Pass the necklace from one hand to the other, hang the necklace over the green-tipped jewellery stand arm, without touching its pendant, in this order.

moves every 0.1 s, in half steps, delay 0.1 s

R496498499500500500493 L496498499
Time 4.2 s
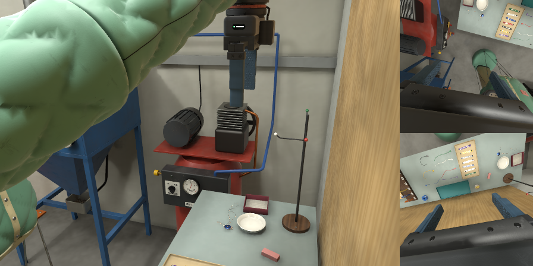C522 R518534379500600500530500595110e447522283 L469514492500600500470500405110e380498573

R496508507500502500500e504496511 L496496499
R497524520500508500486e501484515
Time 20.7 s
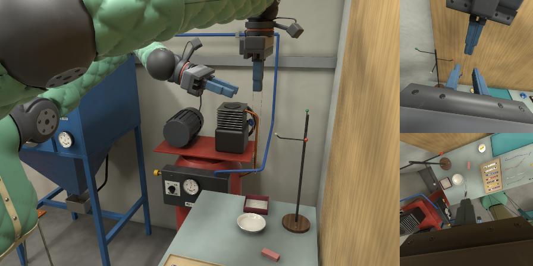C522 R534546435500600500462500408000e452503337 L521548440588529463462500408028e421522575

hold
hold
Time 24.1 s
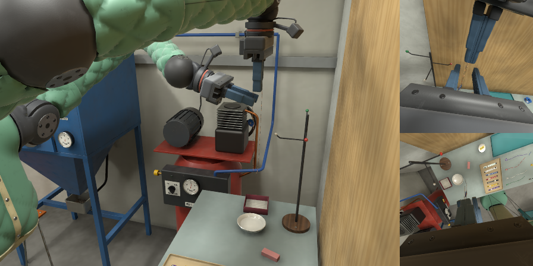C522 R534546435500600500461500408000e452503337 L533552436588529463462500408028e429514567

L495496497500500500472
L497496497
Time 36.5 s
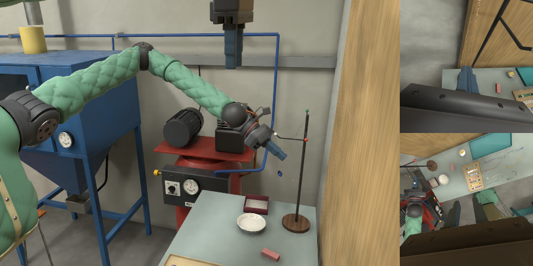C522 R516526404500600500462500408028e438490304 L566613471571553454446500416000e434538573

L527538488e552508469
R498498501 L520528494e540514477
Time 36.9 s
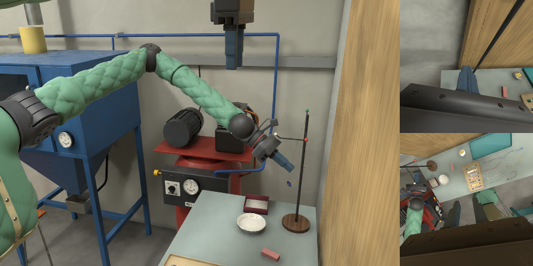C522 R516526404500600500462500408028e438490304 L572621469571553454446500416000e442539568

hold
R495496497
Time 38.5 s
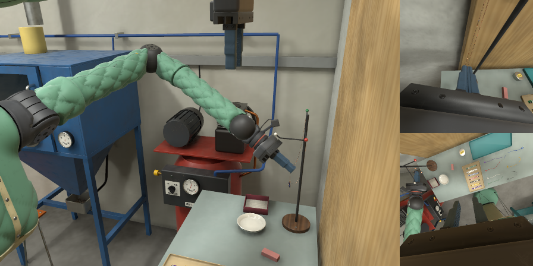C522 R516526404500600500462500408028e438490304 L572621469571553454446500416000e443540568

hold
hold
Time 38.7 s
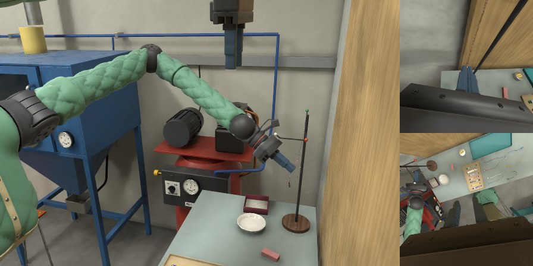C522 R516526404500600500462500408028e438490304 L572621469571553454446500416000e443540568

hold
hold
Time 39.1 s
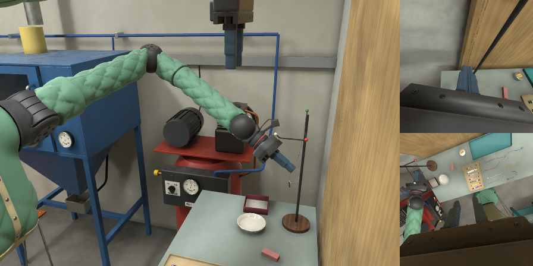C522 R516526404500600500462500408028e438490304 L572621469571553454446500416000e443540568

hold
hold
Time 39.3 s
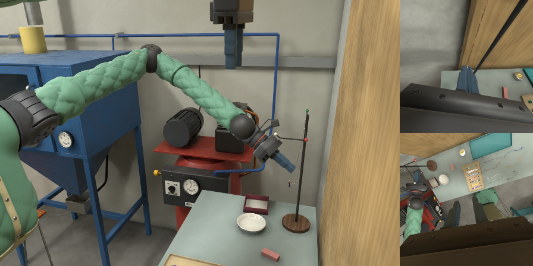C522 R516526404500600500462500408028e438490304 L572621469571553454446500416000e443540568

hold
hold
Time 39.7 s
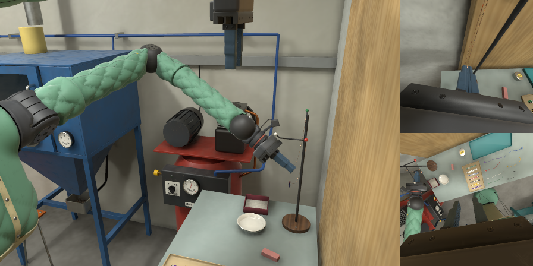C522 R516526404500600500462500408028e438490304 L572621469571553454446500416000e443540568

hold
hold
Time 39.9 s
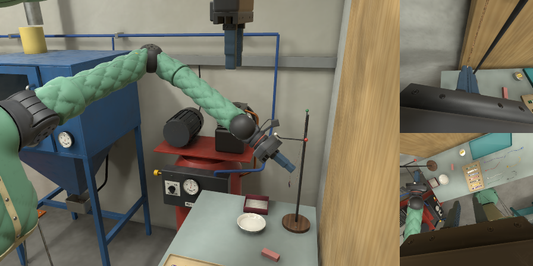C522 R516526404500600500462500408028e438490304 L572621469571553454446500416000e443540568

hold
hold
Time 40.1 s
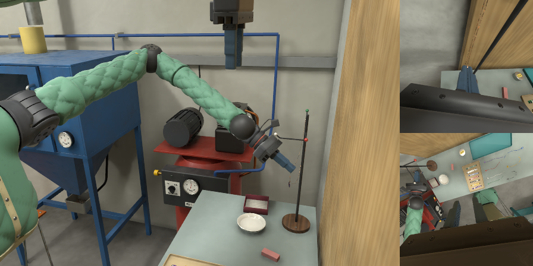C522 R516526404500600500462500408028e438490304 L572621469571553454446500416000e443540568

hold
L496496499500500500522
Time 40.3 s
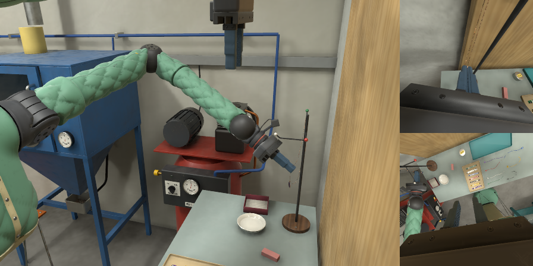C522 R516526404500600500462500408028e438490304 L572621469571553454446500416000e443540568

hold
hold
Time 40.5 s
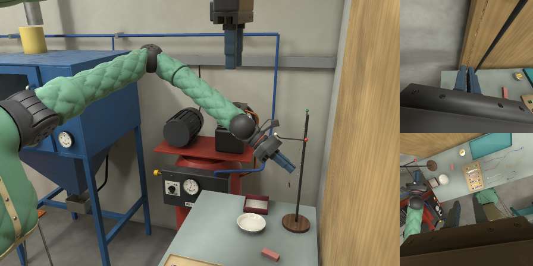C522 R516526404500600500462500408028e438490304 L572621469571553454446500416016e443540568

hold
L496494501
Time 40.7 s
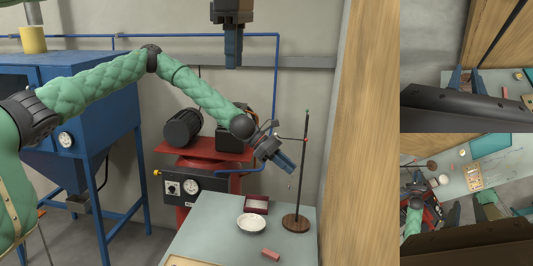C522 R516526404500600500462500408028e438490304 L572621469571553454446500416022e443540568

L488494506
L479494511
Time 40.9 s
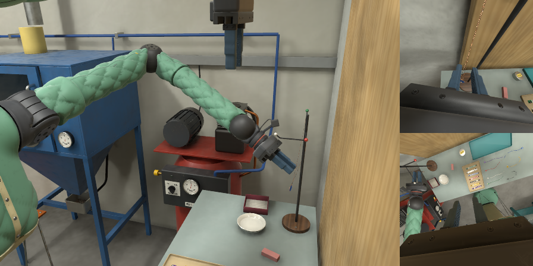C522 R516526404500600500462500408028e438490304 L572621469571553454446500416022e443540568

L469496517
L462494524500498498514
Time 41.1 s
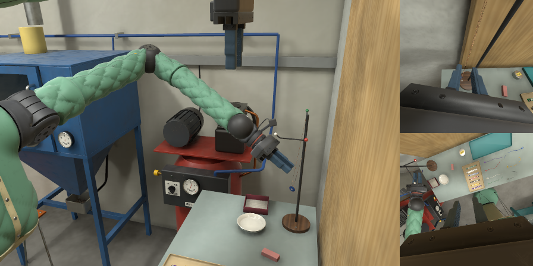C522 R516526404500600500462500408028e438490304 L570621470571553454446500416022e441540569

L456488529500496500500e466514523
L454482530500494500533e462516524
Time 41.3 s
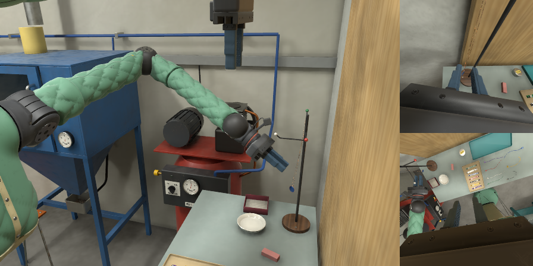C522 R516526404500600500461500408028e438490304 L566621473572553455447500415022e437543572

L459476525500492500500e458538529
L462478524500490500500e453570534
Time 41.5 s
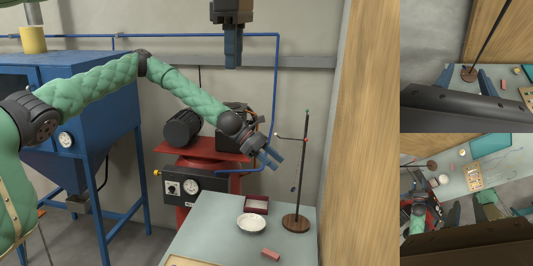C522 R516526404500600500461500408028e438490304 L561619476573553457449500414055e431545576

L463478526500490500500e447616535
L462478522500492500500
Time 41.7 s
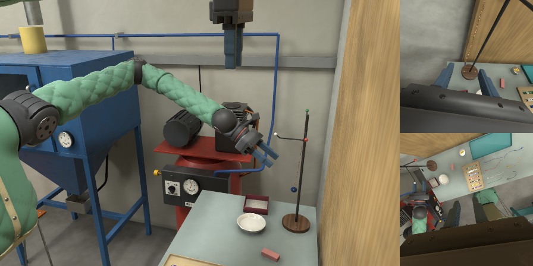C522 R516526404500600500461500408028e438490304 L558617478574553459452500412055e425554580

L462480520500492500500
L469480517500492500500
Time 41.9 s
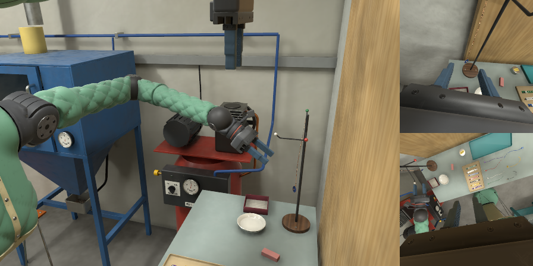C522 R516526404500600500461500408028e438490304 L554615480575553461454500411055e418573583

L479486510500494500500e488540499
hold
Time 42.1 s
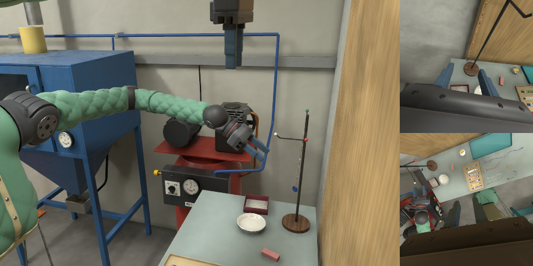C522 R516526405500600500461500408028e438490304 L552613482576553463457500410055e413585584

hold
hold
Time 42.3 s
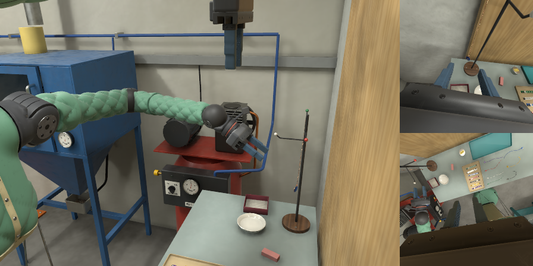C522 R516526404500600500461500408028e438490304 L551613482577553464457500410055e413588584

R496498499
hold
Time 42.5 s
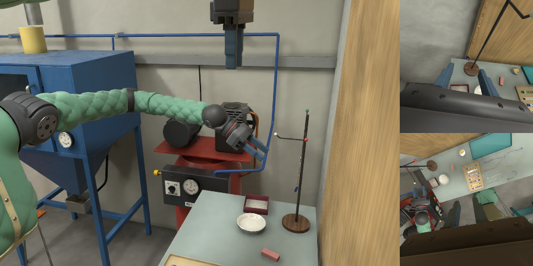C522 R516526404500600500462500408028e438490304 L551613482577553464457500409055e413588584

hold
R497496497
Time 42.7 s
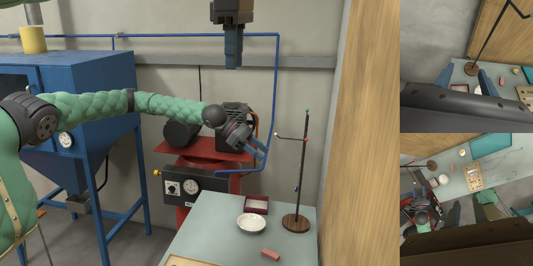C522 R516526404500600500462500408028e438490304 L551613482577553464458500409055e413588584

hold
hold
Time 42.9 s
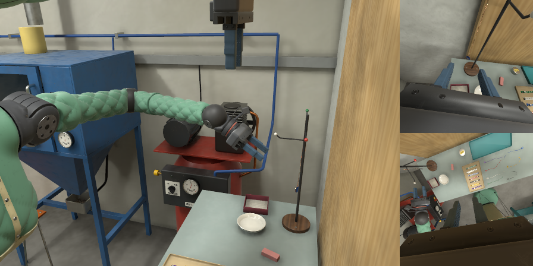C522 R516526404500600500462500408028e438490304 L551613482577553464457500409055e413588584

hold
hold
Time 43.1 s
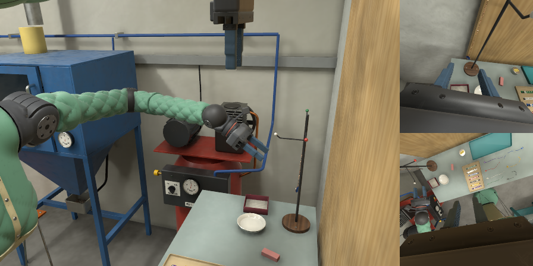C522 R516526404500600500461500408028e438490304 L551613482577553464457500409055e413588584

hold
L494496499
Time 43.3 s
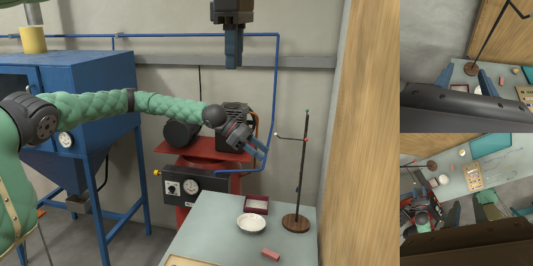C522 R516526404500600500461500408028e438490304 L551613482577553464457500409055e413588584

hold
hold
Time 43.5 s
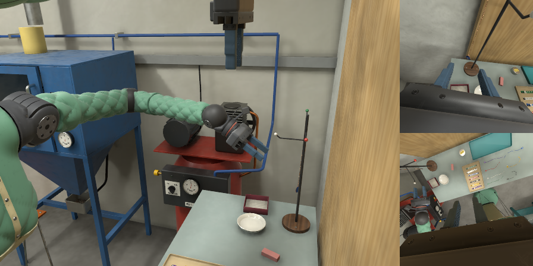C522 R516526404500600500461500408028e438490304 L551613482577553464457500409055e413588584

hold
hold
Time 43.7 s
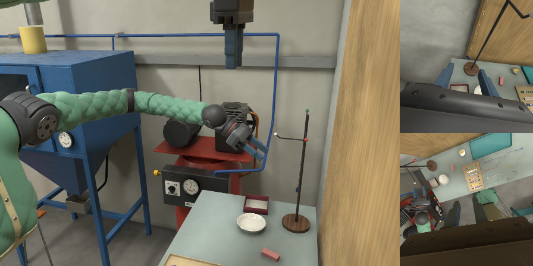C522 R516526404500600500461500408028e438490304 L551613482577553464457500409055e413588584

hold
hold
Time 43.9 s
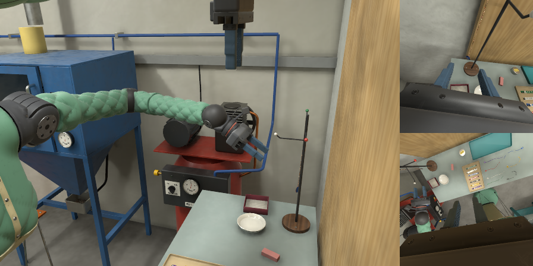C522 R516526404500600500461500408028e438490304 L551613482577553464457500409055e413588584

hold
hold
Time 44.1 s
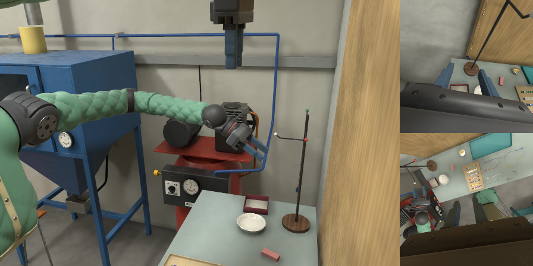C522 R516526404500600500461500408028e438490304 L551613482577553464457500409055e413588584

done
